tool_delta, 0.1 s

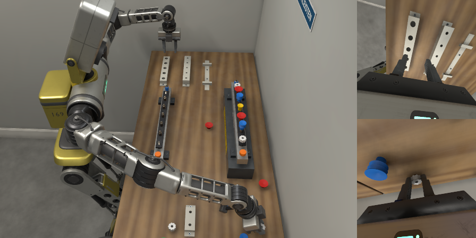R 271 1095 550, 48 88 -3, 6 0 100, 26. L -60 981 1484, 0 100 0, 100 0 -6, 46. Base. Camera 1113, -1 71 70, 100 2 0

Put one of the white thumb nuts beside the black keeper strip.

R497500494500500500474 L500500500500500500500 B500500500
